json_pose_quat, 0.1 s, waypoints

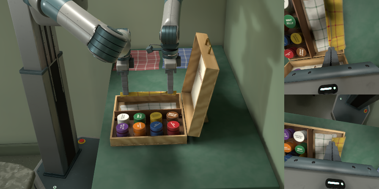R 362 -166 895, 0 0 -100, -22 97 0, 2. L 553 -124 894, 0 0 -100, -22 97 0, 2. Base. Camera 811 -1515 1751, -23 82 -52, 97 24 -5
{"right": {"position": [0.362, -0.166, 0.895], "rotation": [0.002, 0.113, -0.994, -0.001], "gripper": 0.002}, "left": {"position": [0.553, -0.124, 0.894], "rotation": [0.002, 0.113, -0.994, 0.001], "gripper": 0.002}, "base": [0.000, 0.000, 0.000]}

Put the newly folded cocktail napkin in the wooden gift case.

{"right": {"position": [0.366, -0.185, 0.879], "rotation": [0.001, 0.112, -0.994, -0.002], "gripper": 0.000}, "left": {"position": [0.557, -0.143, 0.878], "rotation": [0.002, 0.112, -0.994, -0.001], "gripper": 0.005}}
